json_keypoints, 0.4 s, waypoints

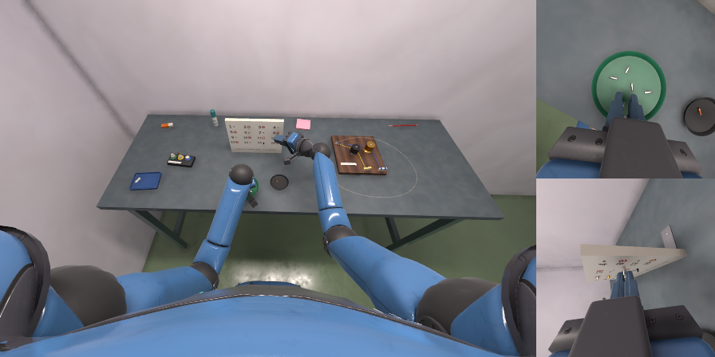R 723 -22 136, 64 68 -36, 0 -46 -89, 4. L 526 125 36, 33 13 -93, 37 -93 0, 14. Camera 101 2 759, 55 2 -83, 3 -100 0
{"right": {"points": [646.2, -103.8, 178.9, 723.2, -16.7, 146.7, 723.2, -27.7, 125.7]}, "left": {"points": [486.2, 109.4, 147.7, 532.3, 109.3, 35.6, 519.9, 140.6, 35.6]}}

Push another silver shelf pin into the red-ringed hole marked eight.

{"right": {"points": [655.4, -103.2, 179.5, 732.4, -17.0, 145.7, 732.4, -26.3, 128.0]}, "left": {"points": [486.3, 108.6, 139.1, 532.4, 109.4, 27.0, 519.5, 140.4, 27.0]}}
